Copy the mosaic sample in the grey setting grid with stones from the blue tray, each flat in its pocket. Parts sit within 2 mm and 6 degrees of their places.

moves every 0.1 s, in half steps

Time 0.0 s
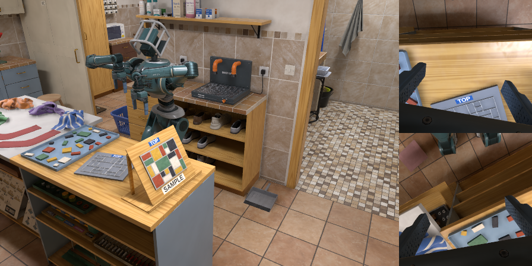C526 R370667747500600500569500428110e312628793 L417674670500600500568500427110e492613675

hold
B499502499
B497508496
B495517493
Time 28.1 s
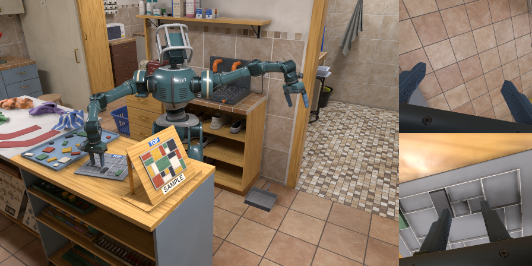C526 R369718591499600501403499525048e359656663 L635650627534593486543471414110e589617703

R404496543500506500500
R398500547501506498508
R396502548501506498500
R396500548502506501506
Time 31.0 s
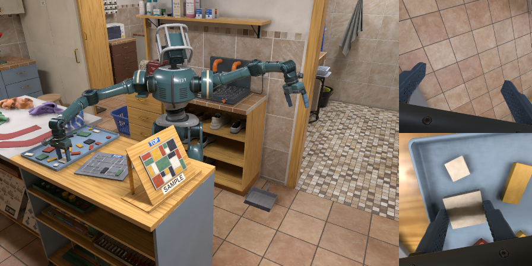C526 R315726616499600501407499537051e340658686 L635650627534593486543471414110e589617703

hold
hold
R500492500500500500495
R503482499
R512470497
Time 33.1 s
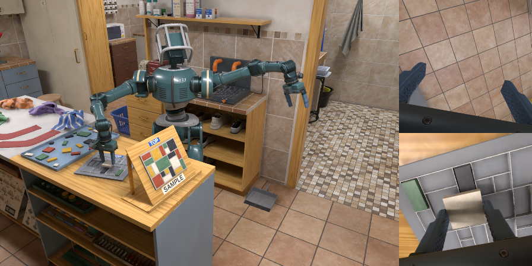C526 R386717593499600502403499525051e359656663 L635650627534593486543471414110e589617703

R550510484498496499500
R528510491498496499500
R516508494
hold
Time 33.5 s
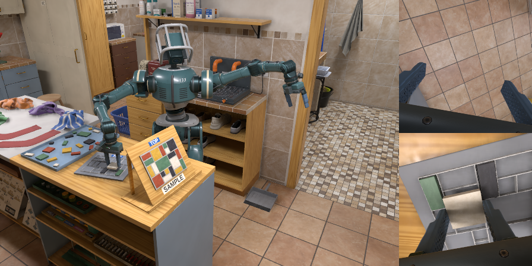C526 R392719591499600501403499523051e364657660 L635650627534593486543471414110e589617703

hold
hold
R500506500
R500512500
R502516501
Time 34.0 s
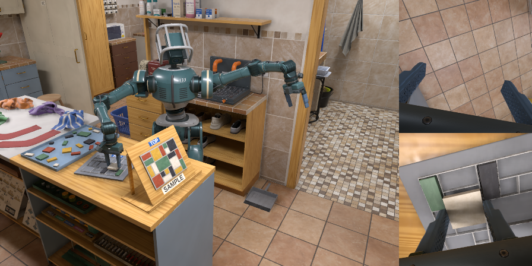C526 R392720591499600501403499523051e365658660 L635650627534593486543471414110e589617703

R500514500
R500510500
R500506500500500500510
R500504500500500500508
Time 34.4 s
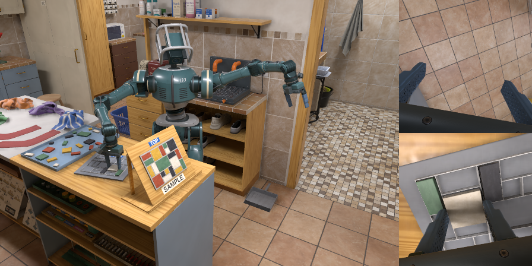C526 R392722591499600501403499523051e365659660 L635650627534593486543471414110e589617703

R500502500
hold
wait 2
R497490505
R492482512500500500497
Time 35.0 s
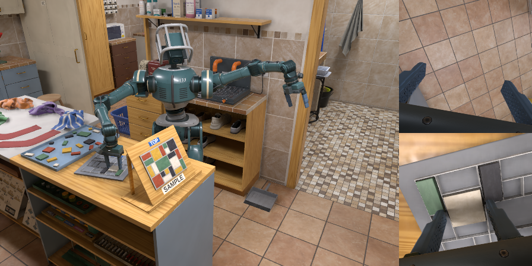C526 R392722591499600501403499523059e364659660 L635650627534593486543471414110e589617703

R483478527500504500500
R475480544500510500500
R462486562500514500500
R453492575502518501495e431484562
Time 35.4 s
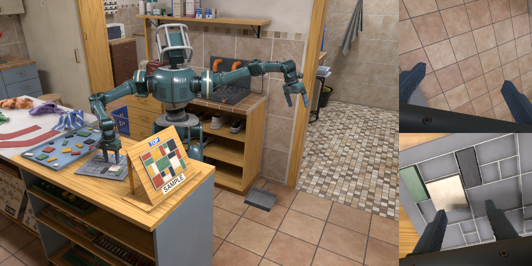C526 R387718599499600500404499528056e355657667 L635650627533593486543471414110e589617703

R448496586503518499500e431490571
R446498592501518498497e434494579
R442500594500518500500e436490589
R441502596502518501497
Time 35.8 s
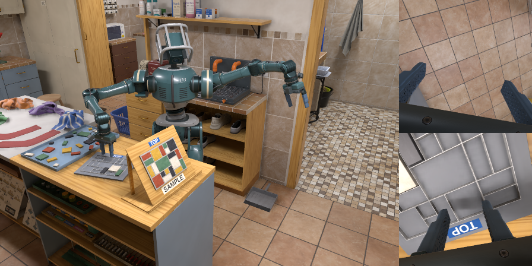C526 R377717615499600500408499539048e341655683 L635650627534593486543471414110e589617703

R442500594502518501500
R442500594503520499497
R443500593501518498500
R442500594500518500496
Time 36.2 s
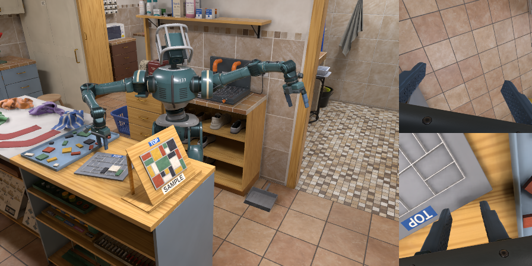C526 R364717637500600501415499553042e332652704 L635650627533593486543471414110e589617703

R442502594502518501500
R443500593502518501497
R443500593501518498500
R443500593500518500497
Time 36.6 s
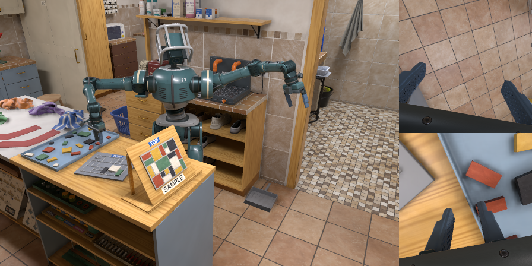C526 R352717657500600501423499563035e329648727 L635650627533593486543471414110e589617703

R443500593502518501500
R445500593502518501500e520480598
R442500594501520498500e527478601
R444500591500518500500e534480598
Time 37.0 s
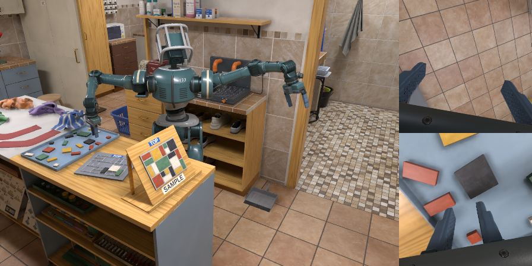C526 R340717676500600501432499573032e333643748 L635650627534593486543471414110e589617703

R442500594500518500500e540480589
R442500594502518501500e542482580
R441500592500518500500e544482571
R443502593500518500500e544488565
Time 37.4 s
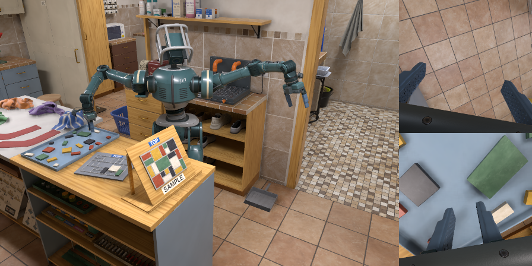C526 R328717696500600501442499581032e341639766 L635650627534593486543471414110e589617703

R446502587500518500500
R452504579502518501500
R459506567502518501500
R468508553500518500500
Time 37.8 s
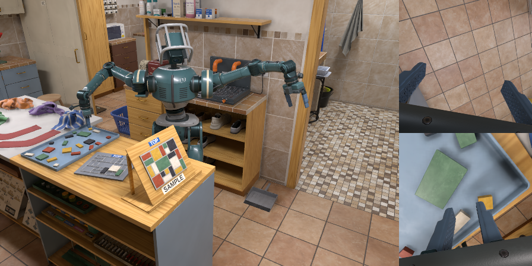C526 R319718711500600501452499588032e349637775 L635650627534593486543471414110e589617703

R477508535500514500500e513506515
R485508522500510500500
hold
hold
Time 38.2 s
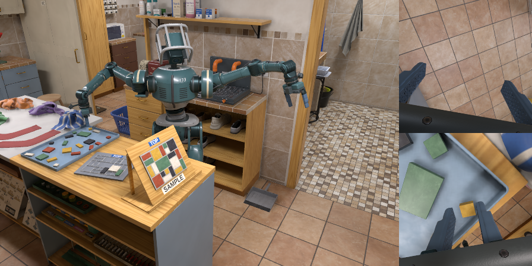C526 R315720718500600501460499592032e351637778 L635650627534593486543471414110e589617703

R500500500
hold
R500502500
R502514501
R502528501500498500500
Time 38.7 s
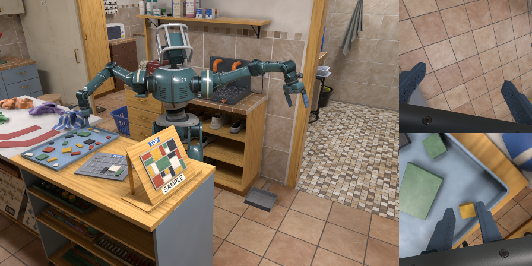C526 R315721719500600501460499592032e351637777 L635650627534593486543471414110e589617703

R502530501
R500522500
R499512502
R500506500
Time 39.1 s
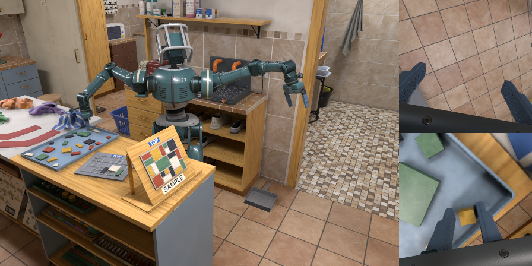C526 R315726719500600501459499591032e350638776 L635650627534593486543471414110e589617703

hold
hold
R500500500500500500487
hold
